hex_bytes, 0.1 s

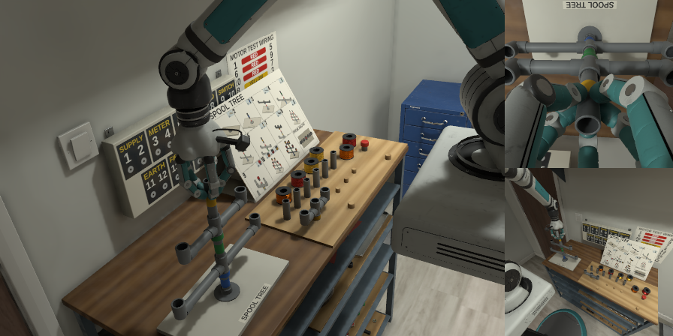R -135 475 751, 2 100 0, -99 2 -11, 13, tips 0 -16 146, 15 -6 146, 8 11 146, -8 10 146, -14 -5 146. Base. Camera 767, -5 50 86, 100 10 0

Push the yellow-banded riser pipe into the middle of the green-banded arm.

80180284A800800800FF1800800800800800800800800800800800800800800800800800800
